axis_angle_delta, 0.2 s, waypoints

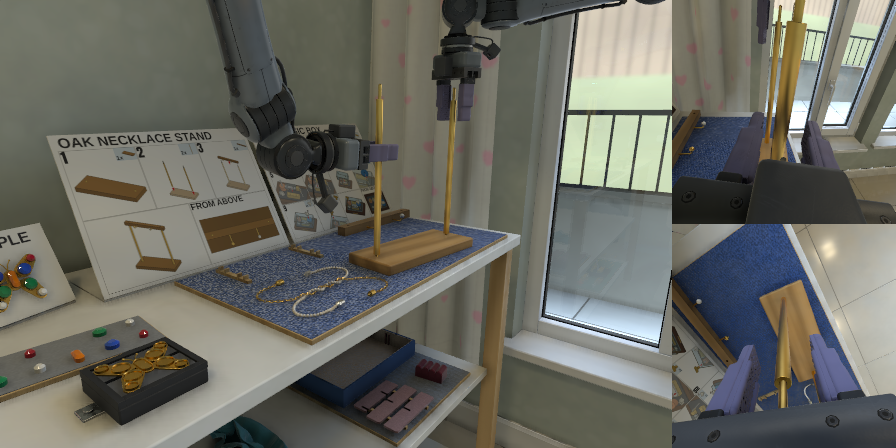R 169 -160 1095, 0 0 -100, -97 25 0, 50. L 177 65 1034, -14 -99 -3, -99 14 -5, 40. Base. Camera -369 731 1108, 69 -69 -24, -71 -71 0

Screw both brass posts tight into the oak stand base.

right position: 0.0 0.0 0.0; rotation: 0.72 -0.70 0.00 0.4
left position: -0.3 -0.5 2.5; rotation: 0.60 -0.18 -0.78 16.7
base: 0.0 0.0 0.0
